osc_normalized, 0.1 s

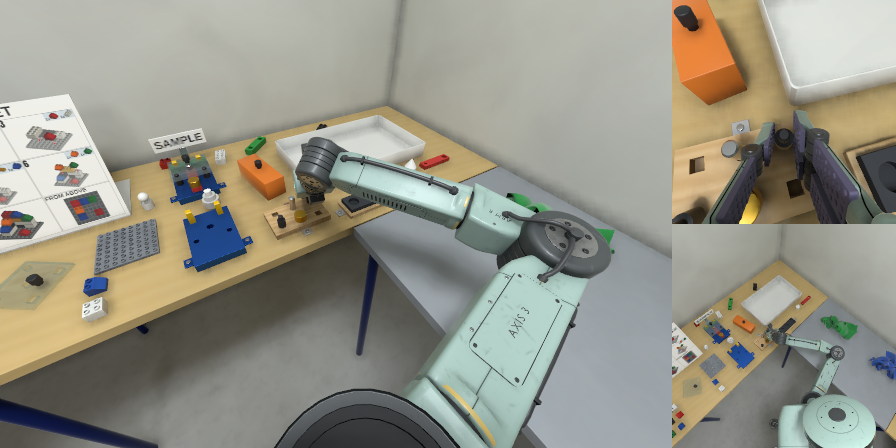R 755 240 48, 56 33 -75, 51 -86 0, 19. Base. Camera 235 22 485, 69 19 -70, 27 -96 0

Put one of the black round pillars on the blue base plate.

[0.000, 0.000, 0.000, 0.000, 0.000, 0.000, 0.85, 0.000, 0.000, 0.000]
